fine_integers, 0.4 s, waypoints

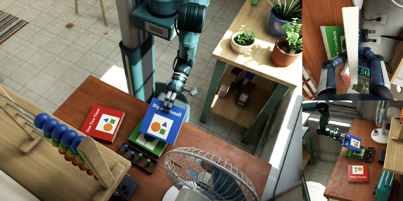R 281 -351 100, 12 -91 -40, 5 -40 92, 12, tips 0 -12 120, 10 15 123, -10 15 123. Camera 511 -812 927, -31 47 -83, 85 52 -3
28058,-35095,9981,19816,1283,799,1187,0,-1157,11966,967,1476,12325,-967,1465,12337

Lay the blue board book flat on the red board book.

13879,-38898,9806,19731,2020,1375,7,0,996,10888,967,-926,11024,-967,-936,11038
